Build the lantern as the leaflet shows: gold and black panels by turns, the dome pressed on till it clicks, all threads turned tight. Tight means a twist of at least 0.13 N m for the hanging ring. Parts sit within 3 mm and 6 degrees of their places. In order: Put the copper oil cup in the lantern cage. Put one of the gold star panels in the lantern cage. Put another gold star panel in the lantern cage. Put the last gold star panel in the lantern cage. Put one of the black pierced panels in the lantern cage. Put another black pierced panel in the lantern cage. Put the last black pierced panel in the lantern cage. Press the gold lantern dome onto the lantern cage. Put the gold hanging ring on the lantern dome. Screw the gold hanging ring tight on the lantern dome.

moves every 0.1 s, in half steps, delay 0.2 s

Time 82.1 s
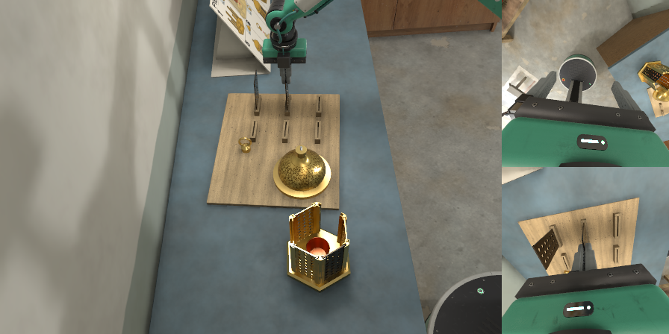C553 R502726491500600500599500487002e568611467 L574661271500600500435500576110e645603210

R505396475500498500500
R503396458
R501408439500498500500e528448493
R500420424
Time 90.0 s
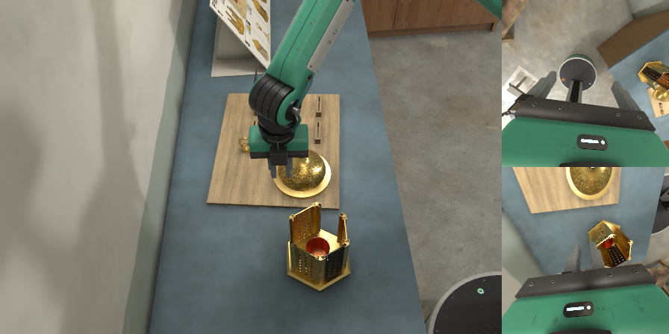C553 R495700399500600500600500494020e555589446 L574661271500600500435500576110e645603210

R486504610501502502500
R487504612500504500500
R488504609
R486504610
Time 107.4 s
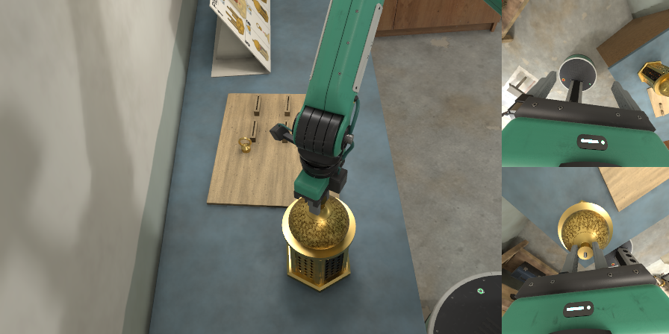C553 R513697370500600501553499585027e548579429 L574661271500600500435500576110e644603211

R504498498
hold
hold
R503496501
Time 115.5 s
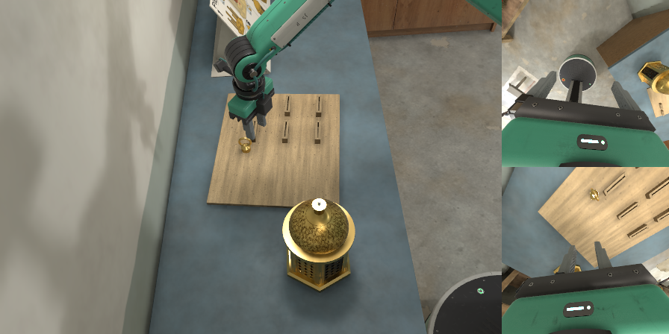C553 R480714438501600500559499581036e555607455 L574661271500600500435500576110e645603210

R471568571
R477570556
R488560535500502500500
R496546515
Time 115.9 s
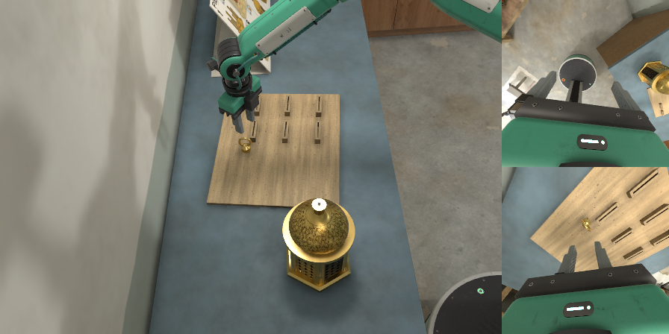C553 R473727452501600500561499580036e553621457 L574661271500600500435500576110e645603210

R502530504
R504520500
R504508498
R504504498
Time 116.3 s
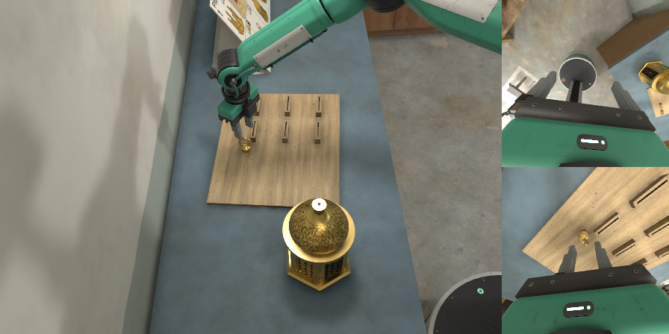C553 R471736455501600500561499579036e553635458 L574661271500600500435500576110e645603210

R503502501
hold
hold
hold
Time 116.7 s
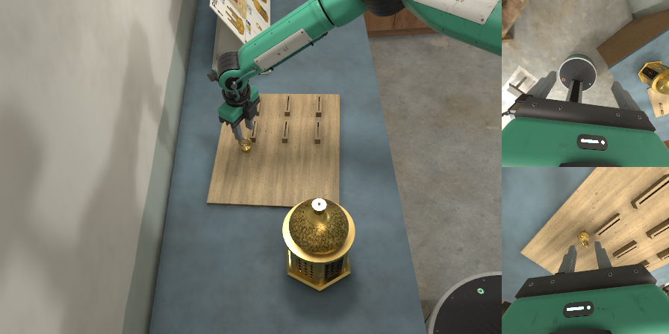C553 R471738455501600500561499579036e553637457 L574661271500600500435500576110e645603210

R503502496501494502500
R500510496501486502500
R500518496501480502500
R502524499501478502500
R502530499501486502500
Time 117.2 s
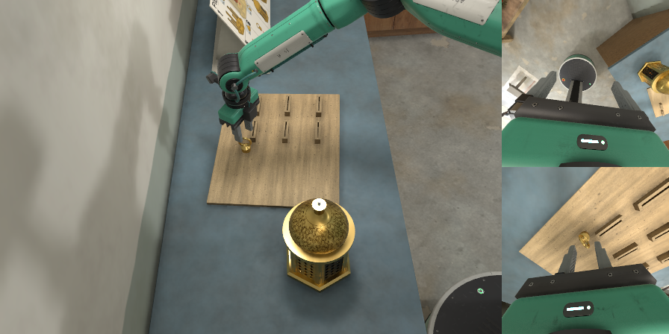C553 R471739455500600500557500582036e553639457 L574661271500600500435500576110e645603210

R504534498501494502500
R504528498
R504520500
hold
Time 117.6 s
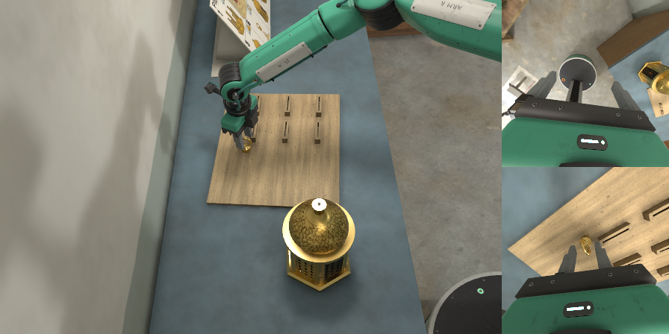C553 R471746455500600501548499588036e553646456 L574661271500600500435500576110e645603210

R504500500
hold
R504496500500500500464
hold
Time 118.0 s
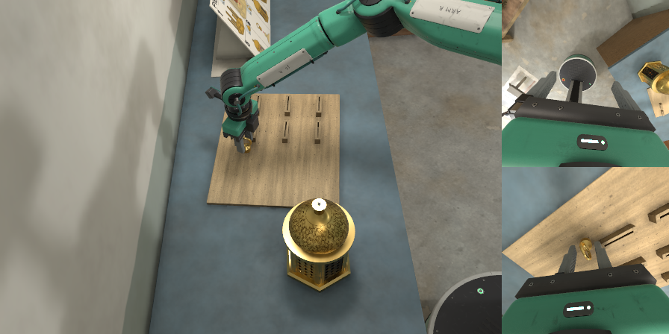C553 R471749455499600501548499588036e553649456 L574661271500600500435500576110e645603210

R503496501
hold
hold
hold
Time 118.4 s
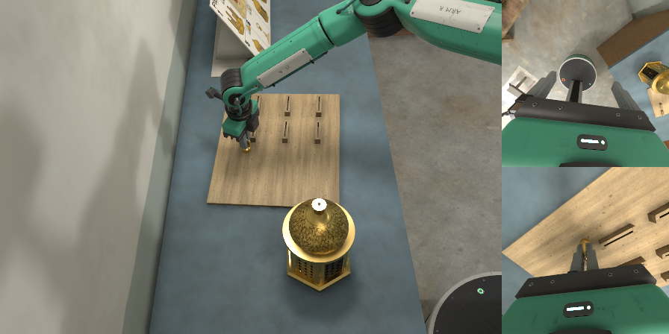C553 R471749455500600501548499588006e553649456 L574661271500600500435500576110e645603210

R505474497
R506450495
R512426483
R522414464
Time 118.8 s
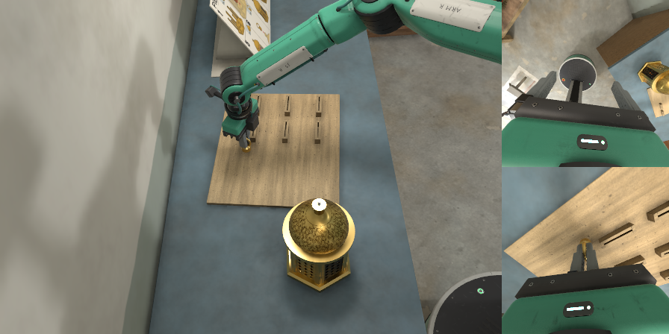C553 R471746454499600501548499588006e553647456 L574661271500600500435500576110e645603210

R529410447
R537414435
R543424425
R545430421
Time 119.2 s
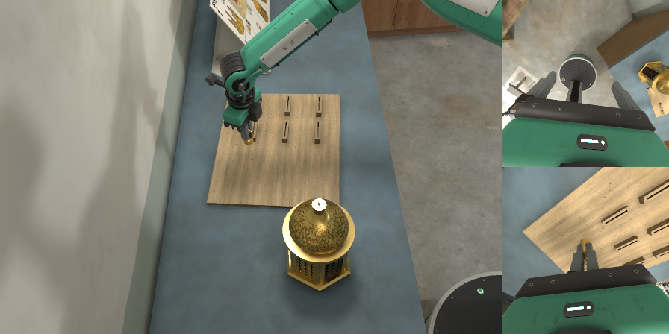C553 R476727444499600502548499588006e553620457 L574661271500600500435500576110e645603210

R544434418
R545436415
R545438412e506440481
R547438411
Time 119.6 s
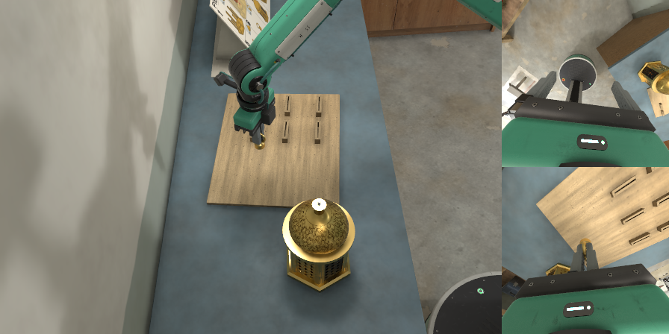C553 R484716429499600502548499588006e554606454 L574661271500600500435500576110e645603210

R546438414
R545440415
R545438412
R546440414
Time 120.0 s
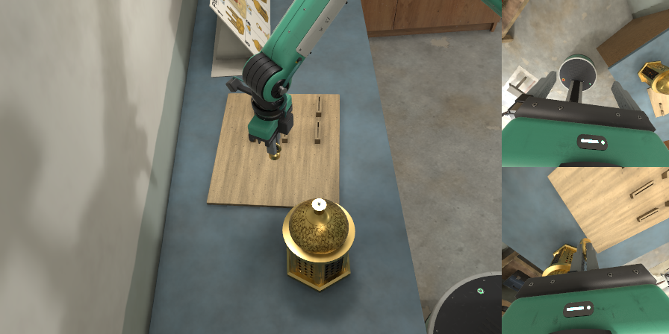C553 R493703411499600502548499588006e556593450 L574661271500600500435500576110e645603210

R546438414e504460476
R546440414e499464471
R546440414e498466470
R545444417e497468468
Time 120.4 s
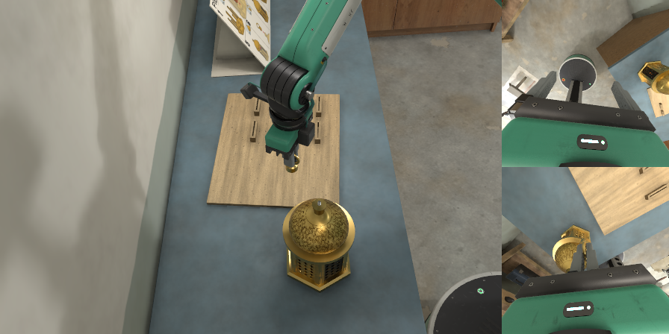C553 R502691392499600502548499588006e558584446 L574661271500600500435500576110e645603211

R542454423e492472466
R535468436e488480468
R525490456
R518508473
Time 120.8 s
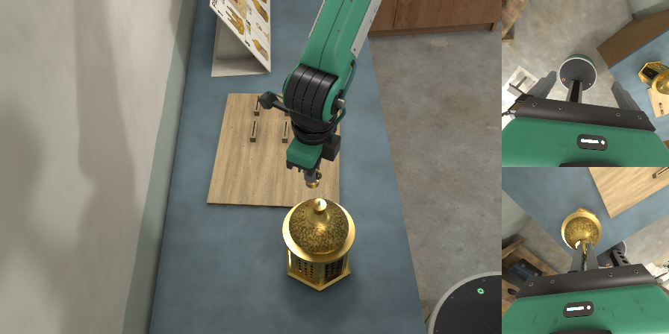C553 R511681375499600502548499588006e557576439 L574661271500600500435500576110e645603211

R507516487
R504516498
R503510501
R504504500
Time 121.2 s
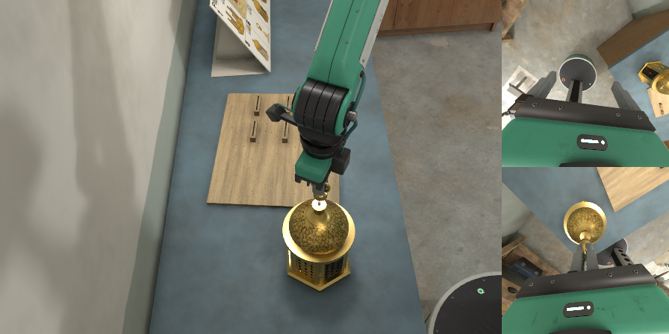C553 R513683370500600501548499588006e555575434 L574661271500600500435500576110e644603211

R504502500
hold
hold
hold
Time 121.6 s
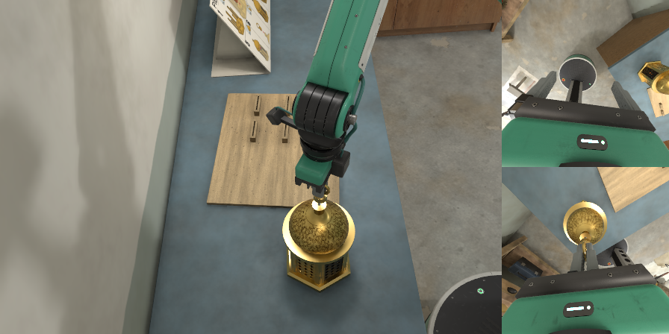C553 R513685370500600501548499588006e554576434 L574661271500600500435500576110e645603211

R504500500
R504502500
R504506500
R504506498499500503500
R504508498
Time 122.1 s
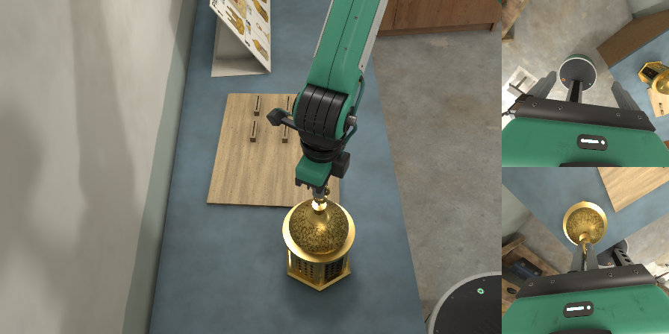C553 R513686370500600501548499588006e554576434 L574661271500600500435500576110e645603211

R504508500
R505508502
R503508501
R503506501
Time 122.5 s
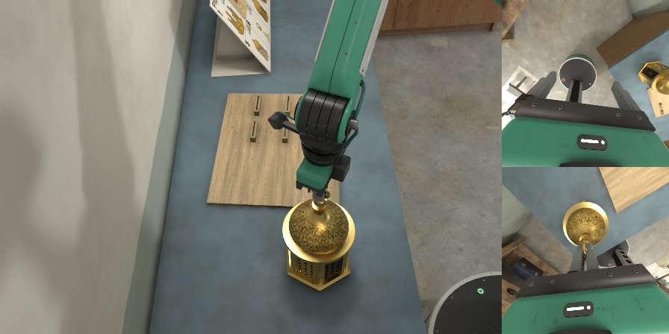C553 R513688370499600501548500588006e553577434 L574661271500600500435500576110e645603211

R504496500
hold
R502498499
hold
